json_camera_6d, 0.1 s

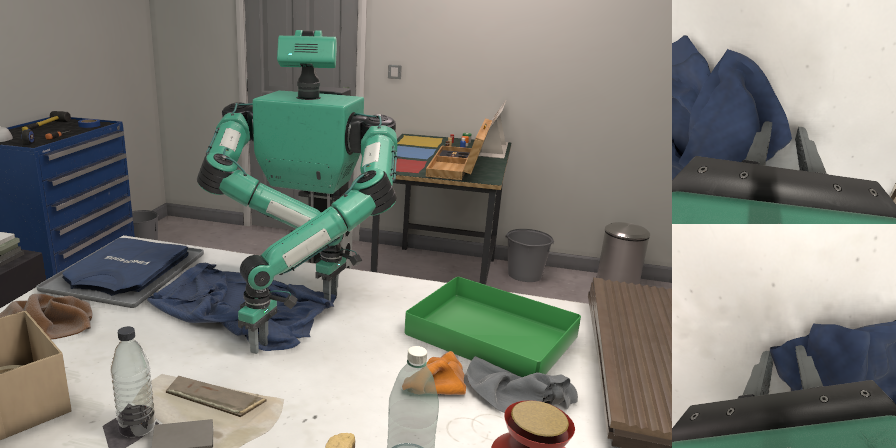R -17 215 1898, -3 93 35, -46 30 -83, 31. L -201 314 1631, -2 93 36, -45 31 -83, 32. Base. Camera 1687, 2 -94 -35
{"right": {"position": [-0.017, 0.215, 1.898], "rotation": [0.886, 0.186, -0.425, -0.464, 0.302, -0.833], "gripper": 0.031}, "left": {"position": [-0.201, 0.314, 1.631], "rotation": [0.892, 0.180, -0.416, -0.452, 0.314, -0.835], "gripper": 0.032}, "base": [0.000, 0.000, 0.000]}

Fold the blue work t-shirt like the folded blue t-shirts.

{"right": {"position": [-0.018, 0.219, 1.896], "rotation": [0.886, 0.182, -0.427, -0.464, 0.308, -0.831], "gripper": 0.026}, "left": {"position": [-0.199, 0.317, 1.635], "rotation": [0.892, 0.176, -0.417, -0.452, 0.310, -0.837], "gripper": 0.026}, "base": [0.000, 0.000, 0.000]}
